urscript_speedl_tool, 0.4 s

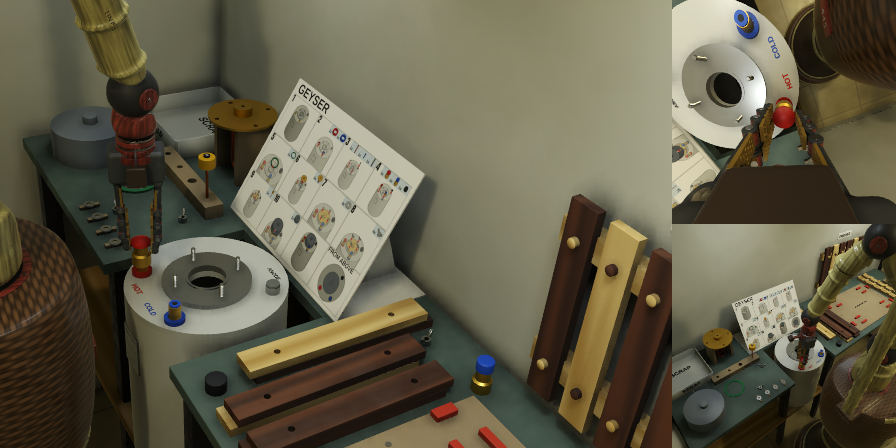R -279 892 1321, 0 100 0, -98 0 -18, 34. Base. Camera 986, 4 54 84, 100 -7 0

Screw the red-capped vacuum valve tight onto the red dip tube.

speedl(in_tool([0.000, 0.001, 0.001, 0.00, 0.01, 1.45]), a=5)
rq_move(200)
set_base([0.000, 0.000, 0.000])
